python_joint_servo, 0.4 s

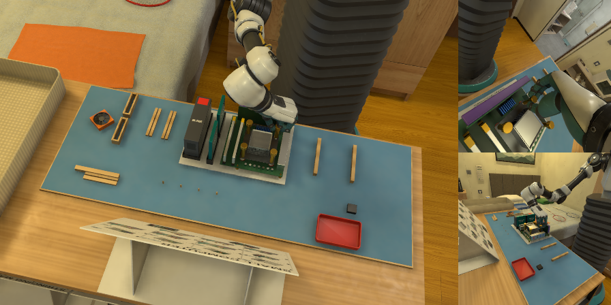R joints 24 30 87 71 -107 -82, 443 -312 97, 3 4 -100, -6 100 4, 9, tips 16 34 124, 24 57 125, 6 59 125, -10 43 56, -22 42 51. Torso joints 454. Base. Camera 1174 -599 1113, -54 12 -83, 14 99 5
arm.servo_j([0.412, 0.531, 1.510, 1.241, -1.875, -1.428])
arm.gripper.move(0.009)
arm.move_thumb(0.016, 0.034, 0.124)
arm.move_index(0.024, 0.057, 0.125)
arm.move_middle(0.006, 0.059, 0.125)
arm.move_ring(-0.010, 0.043, 0.056)
arm.move_little(-0.022, 0.042, 0.051)
torso.move(0.454)
base.move(0.000, 0.000, 0.000)

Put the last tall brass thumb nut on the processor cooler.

arm.servo_j([0.413, 0.527, 1.501, 1.233, -1.873, -1.436])
arm.gripper.move(0.000)
arm.move_thumb(0.016, 0.036, 0.123)
arm.move_middle(0.005, 0.058, 0.124)
